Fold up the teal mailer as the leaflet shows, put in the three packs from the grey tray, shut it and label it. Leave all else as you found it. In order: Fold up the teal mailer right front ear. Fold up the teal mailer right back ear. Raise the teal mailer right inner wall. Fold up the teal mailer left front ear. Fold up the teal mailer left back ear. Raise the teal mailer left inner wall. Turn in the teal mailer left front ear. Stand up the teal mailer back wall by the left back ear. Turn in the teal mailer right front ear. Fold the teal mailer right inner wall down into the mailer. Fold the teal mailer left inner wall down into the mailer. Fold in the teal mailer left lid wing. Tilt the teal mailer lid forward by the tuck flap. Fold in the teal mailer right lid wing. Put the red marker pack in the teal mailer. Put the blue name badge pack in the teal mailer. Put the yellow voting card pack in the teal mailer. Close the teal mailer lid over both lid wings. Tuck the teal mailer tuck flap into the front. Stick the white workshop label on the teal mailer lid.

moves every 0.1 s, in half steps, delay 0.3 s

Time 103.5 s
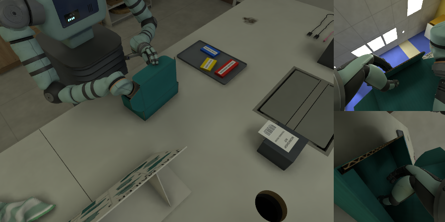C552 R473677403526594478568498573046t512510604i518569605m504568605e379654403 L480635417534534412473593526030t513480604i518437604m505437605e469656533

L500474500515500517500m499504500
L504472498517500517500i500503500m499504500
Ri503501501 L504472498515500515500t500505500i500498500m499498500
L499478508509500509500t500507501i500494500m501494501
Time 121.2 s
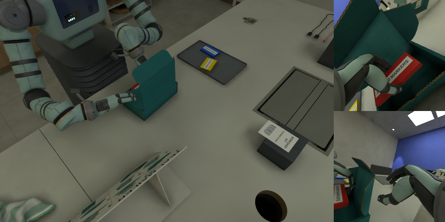C552 R458635374553561559582444484043t512511604i518567605m504567605e364651392 L471656417500600501427499569044t513492604i518434606m503434605e477645495

L500496504
L501496506
hold
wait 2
L500510500t499487499
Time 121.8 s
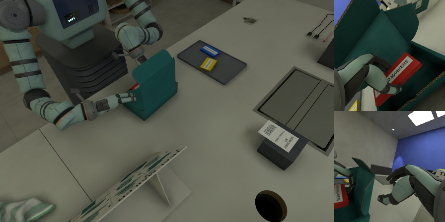C552 R458635374553561559582444484043t512511604i518567605m504567605e364651392 L471656417500600500427500569044t513492604i518434606m503434605e477645495

L500528498500498500500
L502550496
L501568494
L502564496e511496515
L502550498e511496511
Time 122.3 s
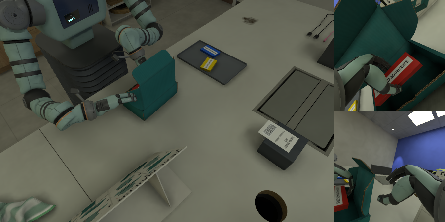C552 R458635374553561559582444484043t512511604i518567605m504567605e364651392 L471660416500600501427499568045t512492604i518435606m503434605e478646497

L500534500e507498507
L500522502t501490499i499506499m500503499
L498510502t500496500i500502500m500501500
Lt500501500i500499500m500499500
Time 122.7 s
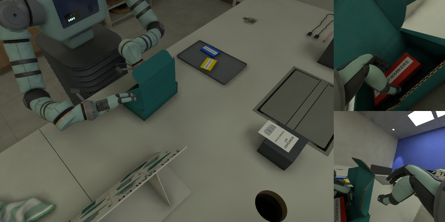C552 R458635374553561559582444484043t512511604i518567605m504567605e364651392 L472674415500600501427499568045t512492604i518435606m503434605e479646500

Lt500501500i500499500m500499500
Lt500502500i500498500m500498500
L500496502t500502500i500498500m500498500
Lt500505500i500493500m500493500
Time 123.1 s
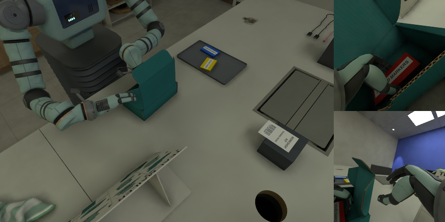C552 R458635374553561559582444484043t512511604i518567605m504567605e364651392 L472676415500600501427499568049t512494604i518433606m503433605e479646500

Lt500507500i500490500m500490500
Lt501504500m500492500
Lt501501500
hold
hold
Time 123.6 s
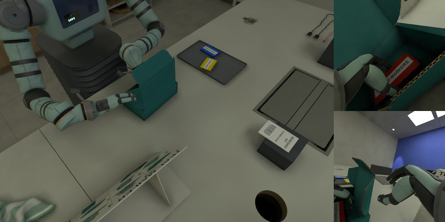C552 R458635374553561559582444484043t512511604i518567605m504567605e364651392 L472676415500600501427499568064t512500604i518423606m503424605e479646500

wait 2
L498494502
L498484502
L498470504
L499446506
L499424510
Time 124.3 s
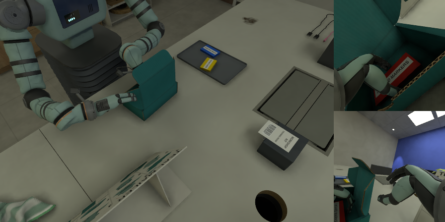C552 R458635374553561559582444484043t512511604i518567605m504567605e364651392 L472675415500600501427499568064t513499604i518422606m503423605e479646500

L500414526e493500489
L502418544e492506501
L508442570e490518529
L516468591e491526557
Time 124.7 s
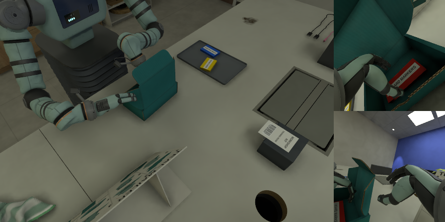C552 R458635374553561559582444484043t512511604i518567605m504567605e364651392 L472660418500600500427499568064t513499604i518422606m503423605e478646498

L527484600e503520576
L539492599e514508587
L550496592e524496594
L558498587502498500500t500503500i500497500m500497500e529484598
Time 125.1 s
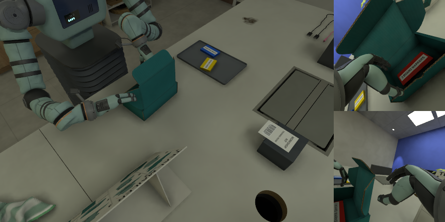C552 R458635374553561559582444484043t512511604i518567605m504567605e364651392 L475652435500600500427500568064t513499604i518422606m503423605e477650510

L565500581502490500500t500506500i500494500m500493500
L572498572502482500500m500494500
L580498563502466500500
L585498555502450498500
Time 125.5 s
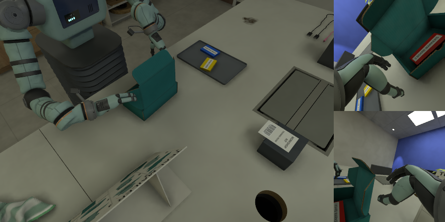C552 R458635374553561559582444484043t512511604i518567605m504567605e364651392 L488651454500600500425500566070t513502604i518419606m503420605e482648531

L589498551500444498500
L591498548500444500500
L589498549502442500500
L587498549502442498500
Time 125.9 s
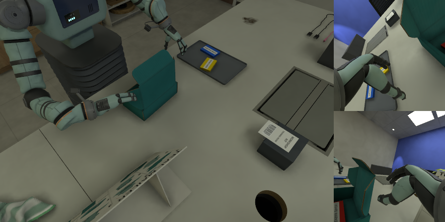C552 R458635374553561558582444484043t512511604i518567605m504567605e364651392 L507651467499600500408499538077t513505604i518416606m503416605e483646539

L576500548500442498500
L564500547500442498500
L558498545502442498500
L558498545502440498500
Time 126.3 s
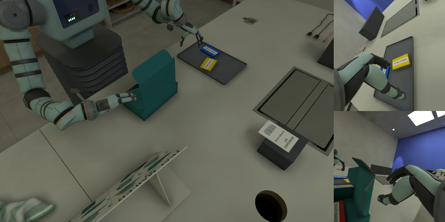C552 R458635374553561558582444484043t512511604i518567605m504567605e364651392 L526652477498600500400498496077t513505604i518416606m503416605e483646537

L556500545502440498500e486516429
L554506546502444498500e492508436
L550520542502460498500e510492481
L547530536502478498500e522482526
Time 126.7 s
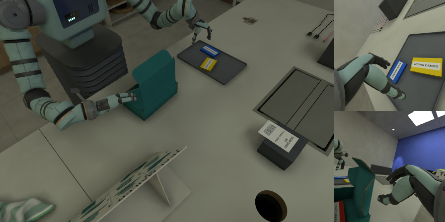C552 R458635374553561558582444484043t512511604i518567605m504567605e364651392 L540652488499600499412498453077t513505604i518416606m503416605e480650525

L534528527
L519520516
L509508507
hold
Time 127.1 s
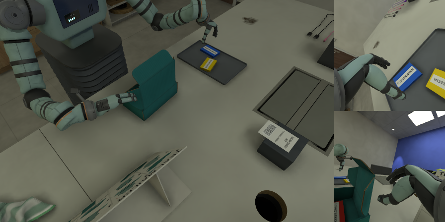C552 R458635374553561558582444484043t512511604i518567605m504567605e364650392 L550658495499600500423499436077t513505604i518416606m503416605e483647526

hold
hold
L498496500500498500500
hold
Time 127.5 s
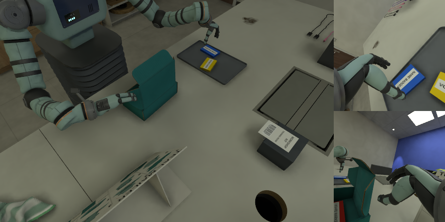C552 R458635374553561559582444484043t512511604i518567605m504567605e364651392 L551660496499600500423500436077t513505604i518416606m503416605e484646529

L498502500t500495500i500504500m500504500
L498512498
L498526498t500498500i500499500m501500500
L500540498t500494501i500502500m500502500
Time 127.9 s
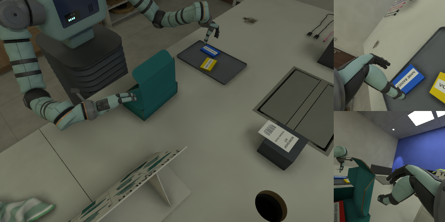C552 R458635374553561558582444484043t512511604i518567605m504567605e364651392 L551660496499600500424499435075t513504604i518417606m503417605e484646528

L500544498t500499500i500502500e504496520
L500536498e503496516
L498526500t500502500e503498510
L498518500e501498506
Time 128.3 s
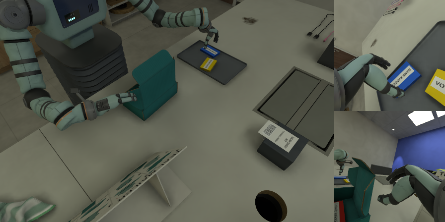C552 R458635374553561558582444484043t512511604i518567605m504567605e364651392 L552668495499600500424500435066t513499605i518421606m503420605e484646532

L494510499t500501500
L489504493
L485500491500498500500
L485498489
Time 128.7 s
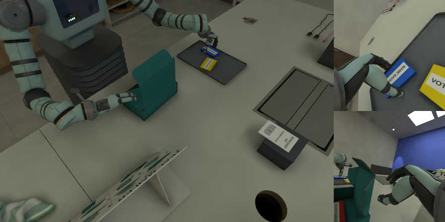C552 R458635374553561558582444484043t512511604i518567605m504567605e364651392 L552673495499600500424500435067t513501605i518421606m503421605e484646533

L489498491
L494498495
hold
L496498500i500500499
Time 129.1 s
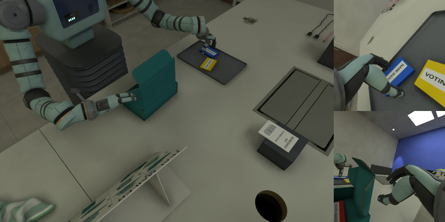C552 R458635374553561558582444484043t512511604i518567605m504567605e364651392 L549674493499600500424500435068t513501605i518421606m503421605e482648532

L498498502
L505498506
L505500506
L502502504
L500504502i500500501
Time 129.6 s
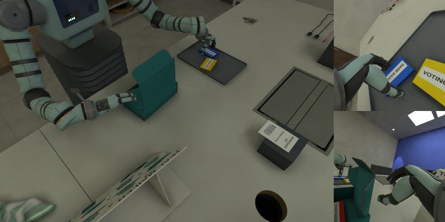C552 R458635374553561558582444484043t512511604i518567605m504567605e364651392 L549674493499600500424500435068t513501605i518421605m503421605e482648531

L498504502
Lt500496500i500507501m500505500
L498498500i500505500
L498498500t500496500m500505500
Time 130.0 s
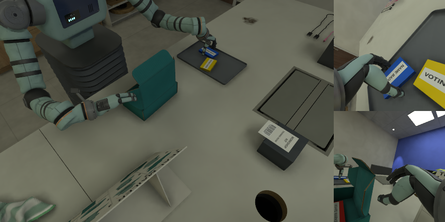C552 R458635374553561558582444484043t512511604i518567605m504567605e364651392 L549676493499600500424499435068t513501605i518420605m503421605e482648532

Lt500496500i500503500m500505500
Lt500496500i500504500m500505500
Lt500496500i500504500m500505500
Lt500501500i500499500m500500499
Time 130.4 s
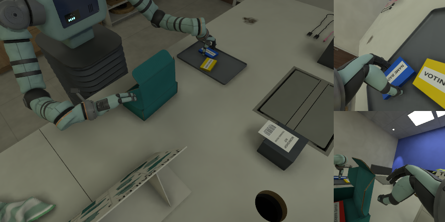C552 R458635374553561558582444484043t512511604i518567605m504567605e364651392 L549676493499600500424500435059t513497605i518425606m503426605e482648532

Lt500495500i500501500m500501500
Lt500490500i500504500m500502500
Lt500487500i500507500m500504500
Li500507500
Lt500488499i500508499m500507499
L500496502
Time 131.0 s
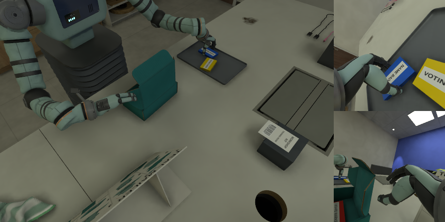C552 R458635374553561558582444484043t512511604i518567605m504567605e364651392 L549676493499600500424500435053t513494605i518428606m503428605e482648532

hold
Li500507500m500505499
hold
L498490502
L498478502
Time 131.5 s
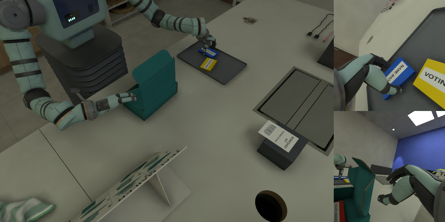C552 R458635374553561558582444484043t512511604i518567605m504567605e364651392 L550676494499600500424500435053t513494605i518429605m503429605e482648532

L498458500e507496491
L498432500
L492416495500504500500
L479412484500508500500
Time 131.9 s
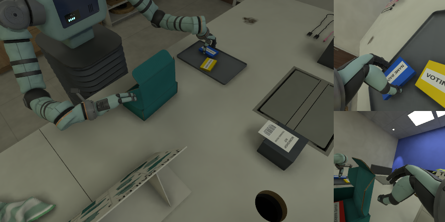C552 R458635374553561558582444484043t512511604i518567605m504567605e364651392 L550673494499600500424499435053t513494604i518429605m503429605e482648532

L464428473500520500500
L451454464502542500500
L440474455502554500500
L431488450500558500500
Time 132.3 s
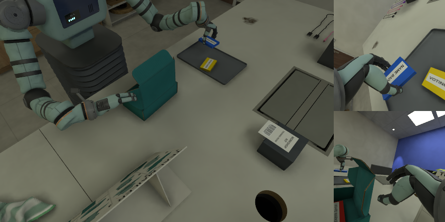C552 R458635374553561559582444484043t512511604i518567605m504567605e364651392 L546654490499600499419499441053t513494604i518429605m503429605e481649521

L425496446500560502500
L423498448500558502500
L419498449498556502500e490504525
L413498447498554502500e494502521
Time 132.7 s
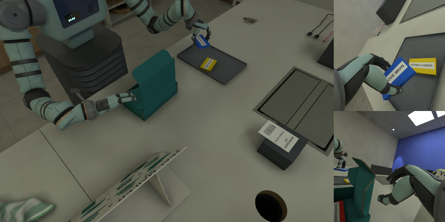C552 R458635374553561559582444485043t512511604i518567605m504567605e364651392 L531651480500600501402500481053t513494604i518429605m503429605e476652525

L409498448500550502500e499500514
L407500450500548502500
L407500448500550502500
L409500446498550502500
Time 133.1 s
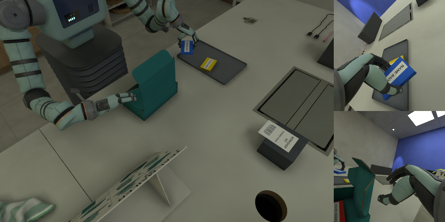C552 R458635374553561559582444484043t512511604i518567605m504567605e364651392 L513651468501600501402500521053t513494604i518429605m503429605e474653529

L415502441498544502500e504500478
L420502433500534502500e500500456
L427502424500524502500e492502436
L433502417498520502500e494498430
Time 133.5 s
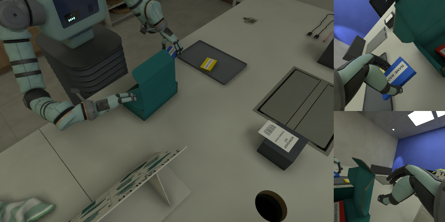C552 R458635374553561559582444484043t512511604i518567605m504567605e364651392 L494651456501600501415500553053t513494604i518429605m503429605e474654526

L440504415498516502500e498492430
L450506410500510502500e502484428
L460508411500506502500
L469510416
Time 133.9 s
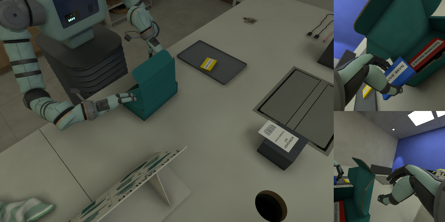C552 R458635374553561559582444484043t512511604i518567605m504567605e364651392 L479653438501600501425500566053t513494604i518429605m503429605e472654511

L478508432e520472452
L486504455
L494502476
hold
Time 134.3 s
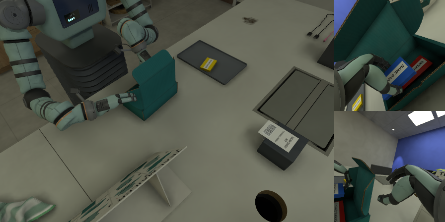C552 R458635374553561559582444484043t512511604i518567605m504567605e364650392 L472655420500600502427499568053t513494604i518429605m503429605e473649497

Lt502488500i499507500
L500496502498500500500
hold
hold
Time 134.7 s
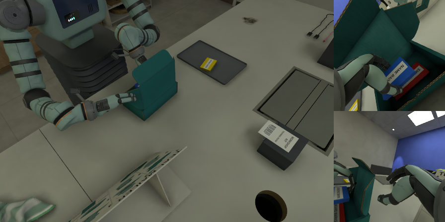C552 R458635374553561559582444484043t512511604i518567605m504567605e364651392 L471656417500600501427499568053t513494605i518429605m503429605e473647495

L500508502t499488500
L500522500
L502542496
L501556494
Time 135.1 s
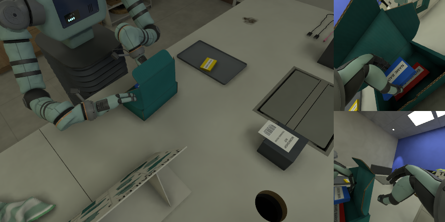C552 R458635374553561559582444484043t512511604i518567605m504567605e364650392 L471656417500600501427499568053t514494605i517429605m503429605e474647495

L502552496e515496513
L500540498e513496509
L500528500
L500520502t500491500i500505500m501504500
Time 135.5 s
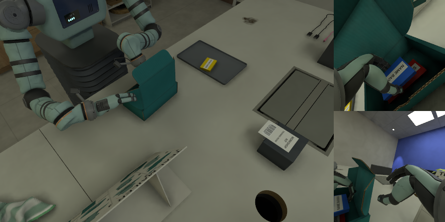C552 R458635374553561559582444484043t512511604i518567605m504567605e364651392 L472668415500600501427499568053t513494605i517429605m503429605e476647498

L498508502t500497500i500502500m500501500
Lt500501500i500499500m500499500
Lt500501500i500499500m500499500
Lt500502500i500498500m500498500
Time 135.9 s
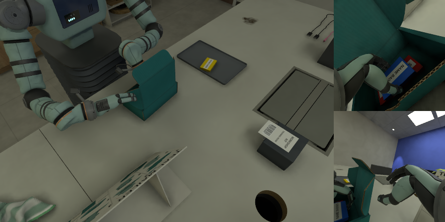C552 R458635374553561559582444484043t512511604i518567605m504567605e364651392 L472673415500600501427499568053t513495605i517428605m503428605e477647500

Lt500502500i500498500m500498500
Lt500506500i500493500m500493500
Lt500507500i500492500m500492500
Lt500504500
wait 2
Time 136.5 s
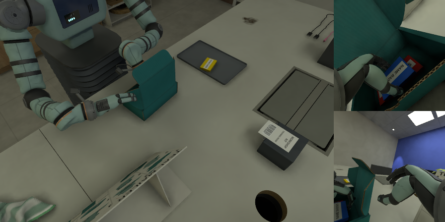C552 R458635374553561559582444484043t512511604i518567605m504567605e364651392 L472673415500600501427499568065t513500605i517422606m503423605e477647500

Li501500500
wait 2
L500496502
L498484502
L498468504
L497442508
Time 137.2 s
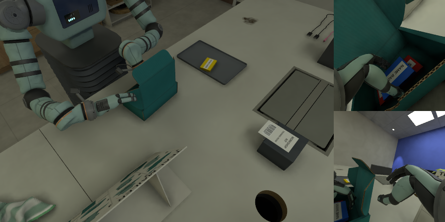C552 R458635374553561559582444484043t512511604i518567605m504567605e364651392 L472673415500600501427499568071t513502605i518419606m503419605e477647500

L497422516e490500483
L502424542e488508501
L508438570e484520525
L516460591e484526550
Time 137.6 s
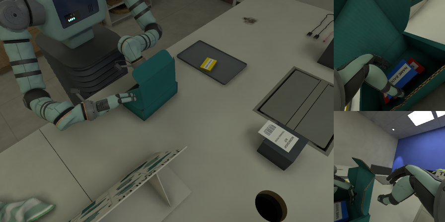C552 R458635374553561559582444484043t512511604i518567605m504567605e364651392 L471663416499600501427499568071t513502605i518419606m503419605e475647497

L525478602e492524569
L537488601e507514582
L548494594e522502588
L560498587e530488596
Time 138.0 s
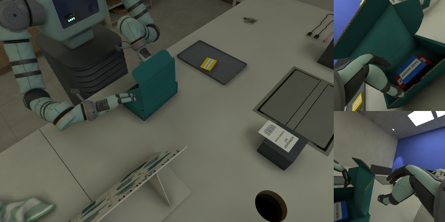C552 R458635374553561559582444484043t512511604i518567605m504567605e364651392 L474652431499600500427500568071t513502605i518418606m503419605e472653508

L571500580502498500500t500504499i500496500m500496500e532478596
L582498565502496500500
L591498550500492498500
L599498536500490498500t500502500
